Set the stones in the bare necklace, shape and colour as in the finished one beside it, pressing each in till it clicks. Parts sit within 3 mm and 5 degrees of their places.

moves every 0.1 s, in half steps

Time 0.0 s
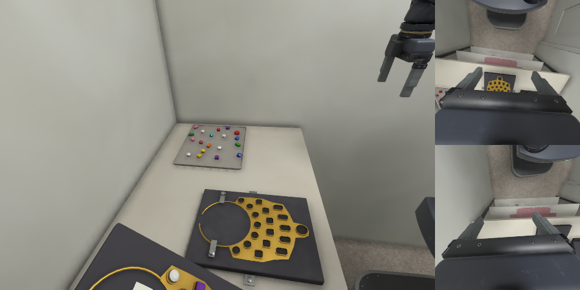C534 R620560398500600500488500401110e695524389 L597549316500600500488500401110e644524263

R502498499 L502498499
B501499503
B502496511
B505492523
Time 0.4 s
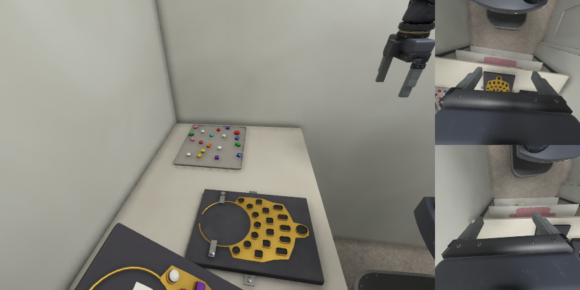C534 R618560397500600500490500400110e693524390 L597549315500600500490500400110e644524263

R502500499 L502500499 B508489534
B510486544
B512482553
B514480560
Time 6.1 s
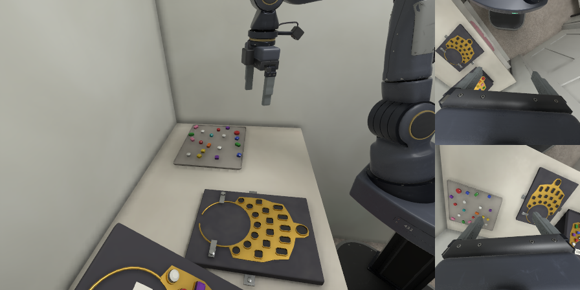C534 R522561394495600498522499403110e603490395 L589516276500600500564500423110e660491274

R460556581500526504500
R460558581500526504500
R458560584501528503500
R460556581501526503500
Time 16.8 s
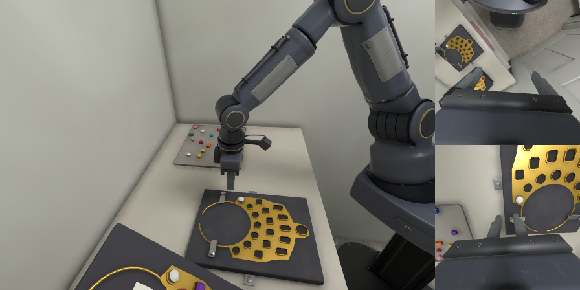C534 R502615367498600500489500401026e562504376 L589516276500600500564500423110e660491274

R439488589501484503500
R438494591500484504500
R438498591500484504500
R435498592500484504500
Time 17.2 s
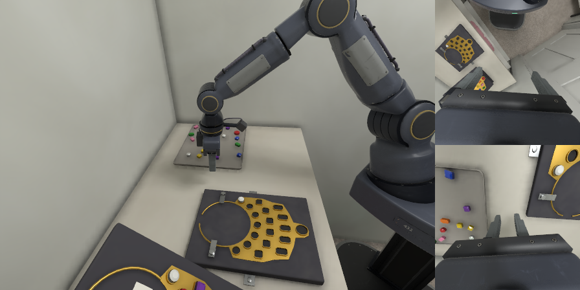C534 R488614387496600500501500400029e556510383 L589516277500600500564500423110e660491274

R436502590500484504500
R439506589500484506500
R439508589500484506500
R438512587500484506500
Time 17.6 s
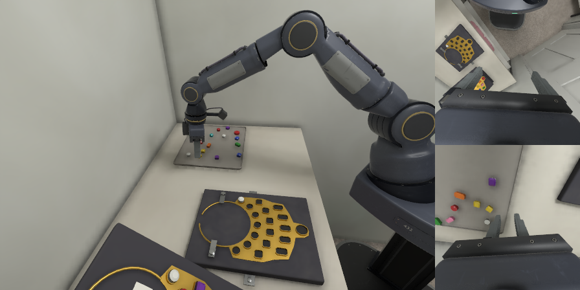C534 R474616407493600498513499401029e548521391 L589516277500600500564500423110e661491274

R447516575500486504500
R457516562500490504500
R469514543500494504500
R482512527501496503500
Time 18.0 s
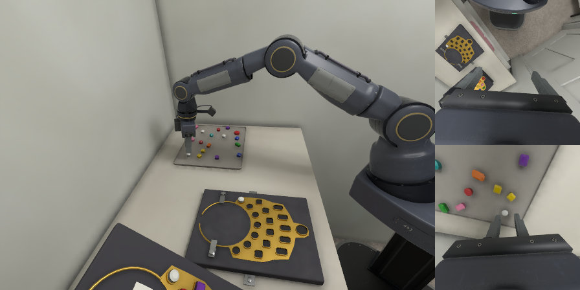C534 R465620419490600498520500402029e542534397 L589516277500600500564500423110e661491274

R493506512
hold
R503498499
hold
R502500501
R503510499
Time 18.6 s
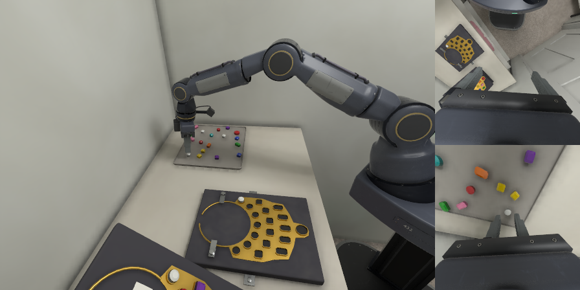C534 R465621420490599498521500402029e541536398 L589516276500600500564500423110e661491274

R504522500
R504526500
R503520499
R503512499
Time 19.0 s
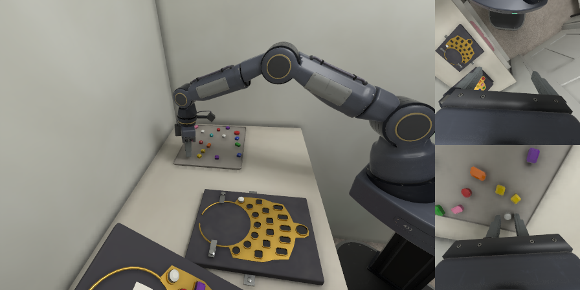C534 R465626420490600498521500402029e540539398 L589516277500600500564500423110e661491274

R502506501
R502502501
hold
hold
R503496499500500500471
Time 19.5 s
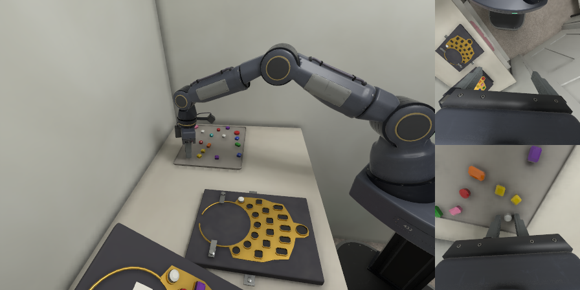C534 R465627420490600498521500402029e540539398 L589516277500600500564500423110e661491274

hold
hold
hold
hold
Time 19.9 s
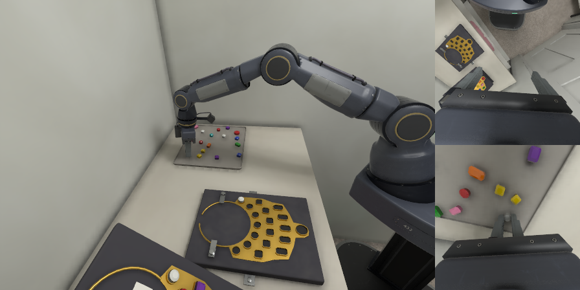C534 R465627420490600498521500402015e540539398 L589516277500600500564500423110e661491274

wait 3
R504486500
R505472498
R511458479500498500500
R518454456500496500500
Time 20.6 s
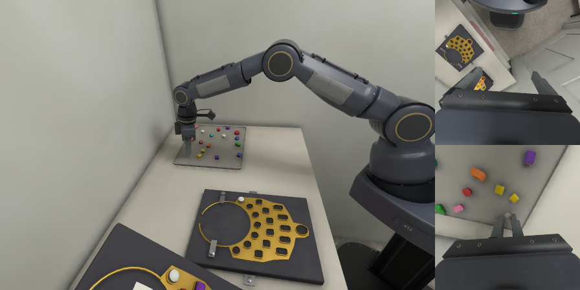C534 R465622418490600498521500402015e541535397 L589516277500600500564500423110e661491274

R529460432500494500500
R536466413500490500500
R539474406500488500500
R540480404498488499500
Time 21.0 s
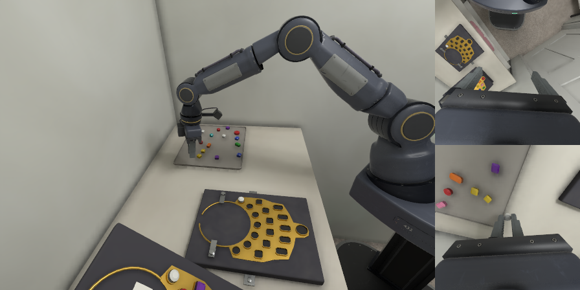C534 R472615401490599497528500404015e547522390 L589516276500600500564500423110e661491274

R542484400498488499500
R541486402500488500500
R541488402500488500500
R542490400500488500500
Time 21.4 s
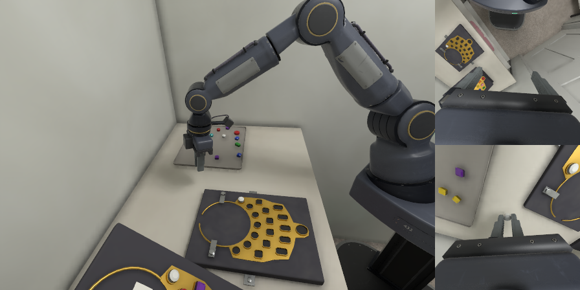C534 R480613379490599496536500407015e553513383 L589516276500600500564500423110e660491274

R542492400500488500500
R541494402500488500500
R542496398498488499500
R542498400498488499500
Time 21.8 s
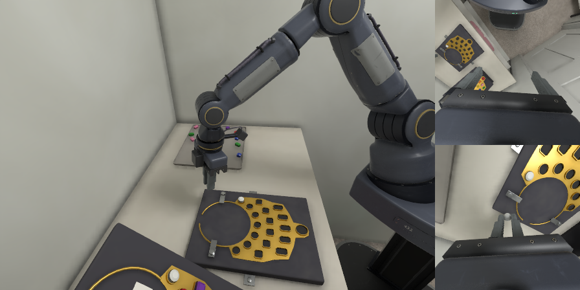C534 R489612358491599495545500410015e557508377 L589516276500600500564500423110e660491274

R542500400500488500500
R542502400500488500500
R541506402500488500500
R537508405500488500500
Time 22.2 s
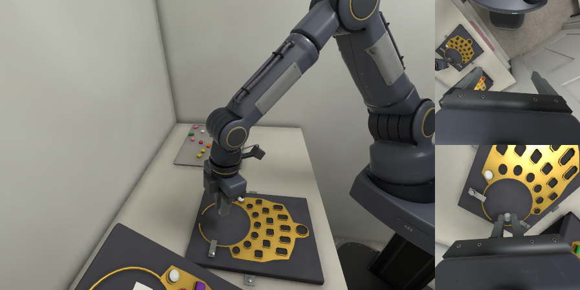C534 R498613336491599495553500415015e558507368 L589516276500600500564500423110e660491274

R535510417500488500500
R529514430498490499500
R521514450
R514512471
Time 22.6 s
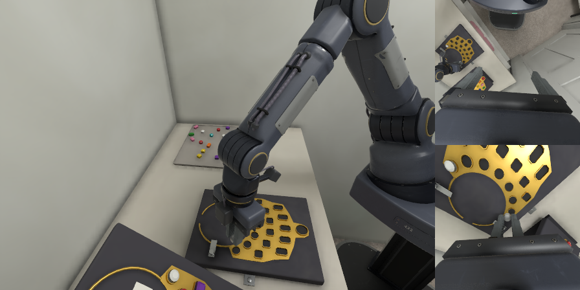C534 R504616320492600494558499419015e558508361 L589516276500600500564500423110e660491274

R507506488
hold
hold
hold
hold
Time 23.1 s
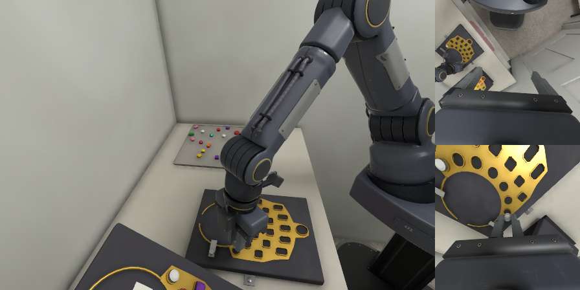C534 R504617319492599493558499419015e557509360 L589516276500600500564500423110e661490274

R502510501502500501500
R500520500
R500522500
R500516500
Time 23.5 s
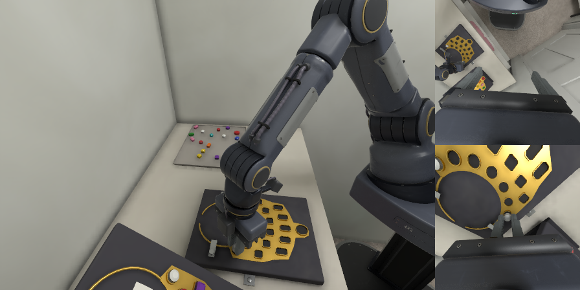C534 R504621319492600494558500419015e556510358 L589516276500600500564500423110e661491274

R502514501
R502514501
R502516501499500502500
R502524501
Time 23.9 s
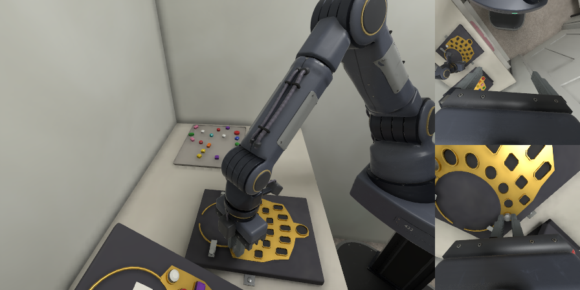C534 R504623319491599494558500419016e555511357 L590516277500600500564500423110e661490274

R502524501
R502520501
hold
hold
R502508501
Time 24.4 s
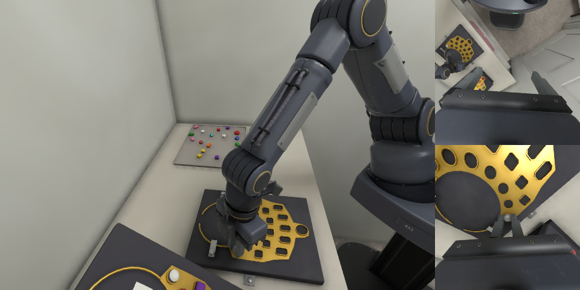C534 R504623319491599494558500419015e555512357 L590516276500600500564500423110e660491274

R502498501
R502494501
hold
hold
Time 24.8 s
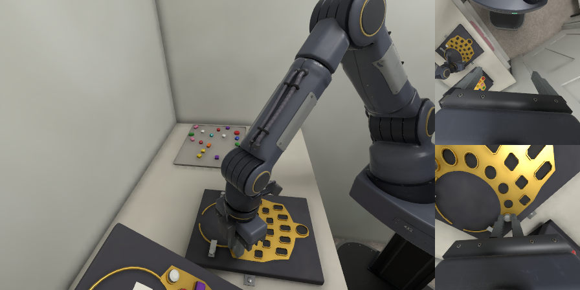C534 R504623319492599494558500419015e555512357 L589516276500600500564500423110e660491274

hold
hold
R502496501
R502498501500500500510
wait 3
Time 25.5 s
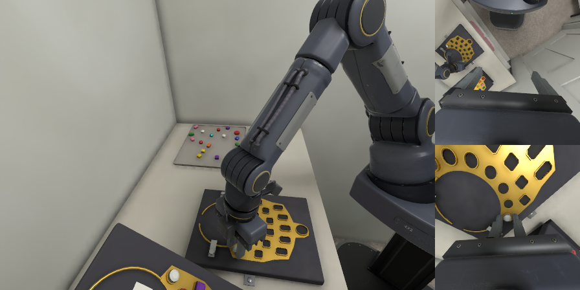C534 R504623319492599494558500419025e555511357 L589516276500600500564500423110e661490274

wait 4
R502500501
hold
R502500501
hold
hold
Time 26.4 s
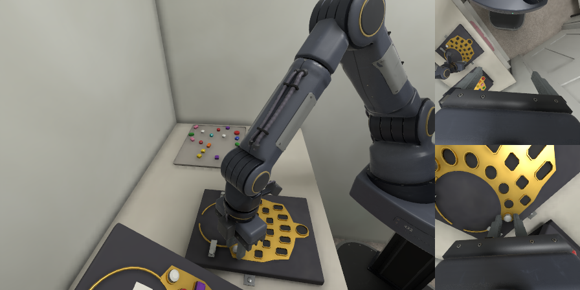C534 R504623319492599494558500419025e555512357 L589516276500600500564500423110e661491274

R504486502e501496509
R502472505
R495466528500502500500
R490468554500506500500
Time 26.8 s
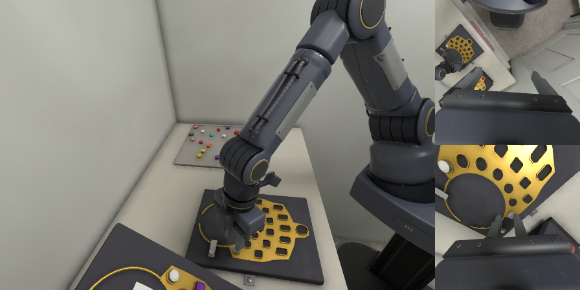C534 R503618323492599494557500418025e556510361 L589516276500600500564500423110e661490274

R484474580500512500500
R479482597500518500503
R478488606500522500500
R476492609500522500500
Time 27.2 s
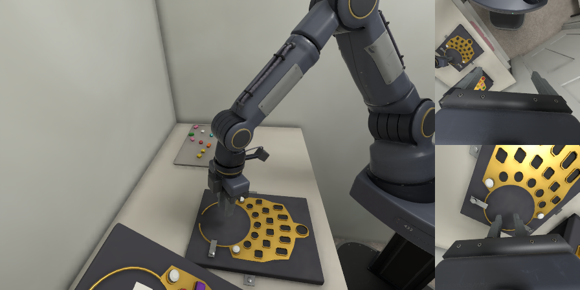C534 R498615344491599495545500411025e559506371 L589516276500600500564500423110e661490274

R477494607500522500500
R477494607500522500500
R478494606500522500500
R478496606502522501500
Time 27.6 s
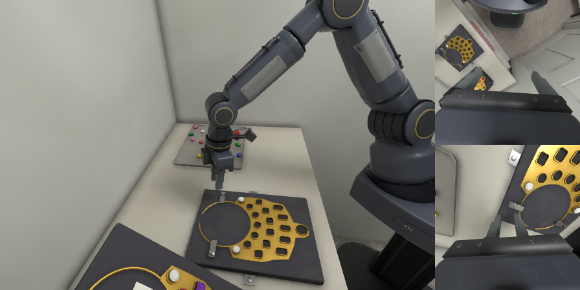C534 R493614367491600497530499405028e559507379 L589516277500600500564500423110e661490274

R478498606502522501500
R478500604500522500500
R478502606500522500500
R478502606500520500500
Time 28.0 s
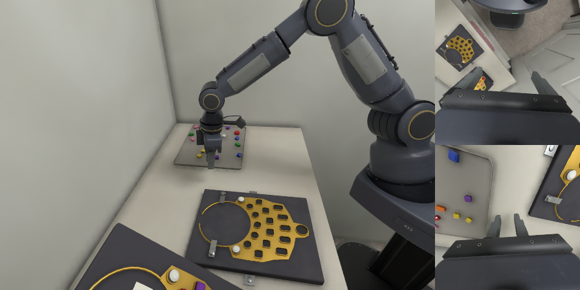C534 R487614390490600498514500401028e557510386 L589516277500600500564500423110e661490274

R478502610502522501500
R478504604501522503500
R478504606499522502500
R478506606500522500500
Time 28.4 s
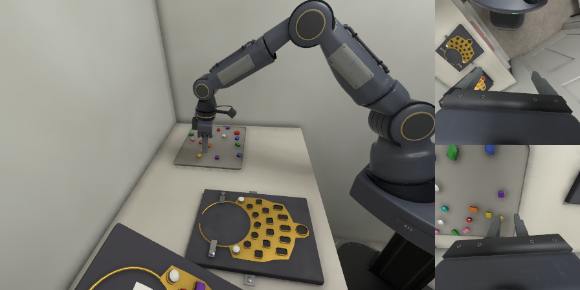C534 R482616414490599500497499400028e553516393 L589516277500600500564500423110e661490274

R478508606502522501500
R479510602502520501500
R480512594500518500500
R484514574499516502500
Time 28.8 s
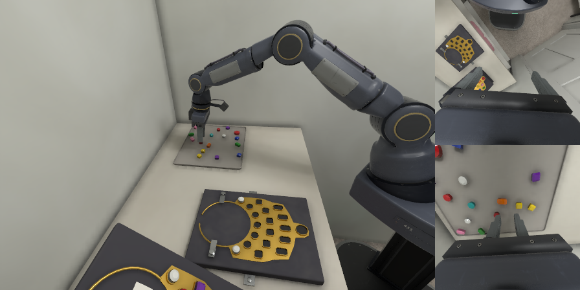C534 R477619435491600501483499401028e547527401 L589516277500600500564500423110e661490274

R489512552501510503500
R495508533502504501500
R498504514
hold
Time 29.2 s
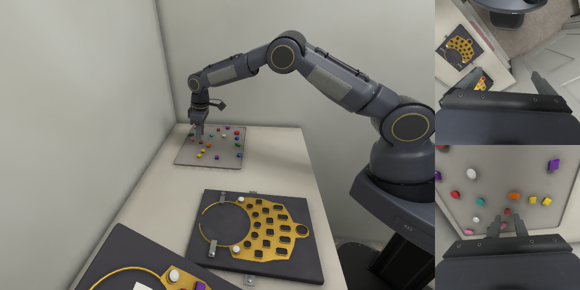C534 R475621441490600502480500402028e545533404 L589516276500600500564500423110e661490274

R502498501
hold
R502500501
R504512500
R504522500
R504524500
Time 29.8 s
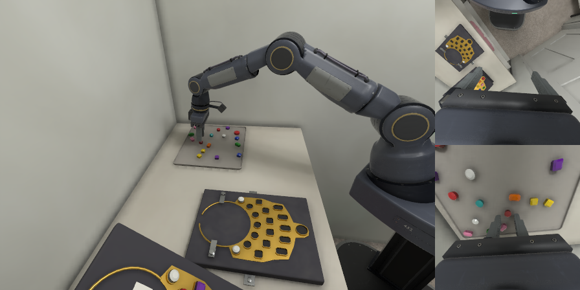C534 R476623441490600502480500402028e545534405 L589516277500600500564500423110e661490274

R503520499
R503512499
R503506499
hold
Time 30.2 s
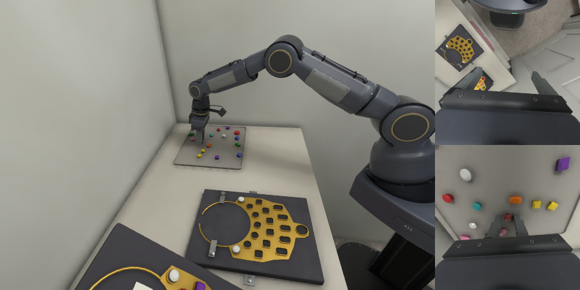C534 R476627441490600502480500402028e544536405 L589516277500600500564500423110e661490274

hold
R502498501500500500471
hold
hold
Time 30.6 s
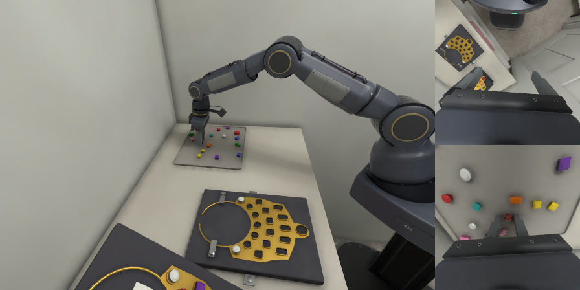C534 R476627441490600502480500402028e544536405 L589516277500600500564500423110e661490274

hold
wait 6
R503496499
hold
hold
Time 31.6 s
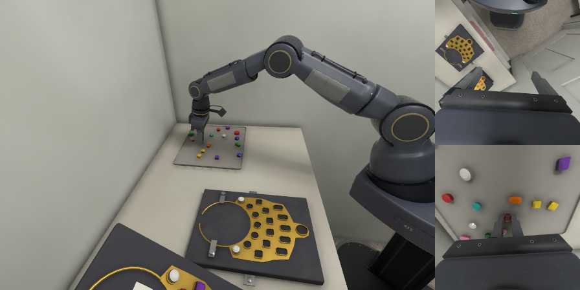C534 R476627441490600502480500402015e544536405 L589516277500600500564500423110e661490274

hold
R503484499
R506470496
R513458479
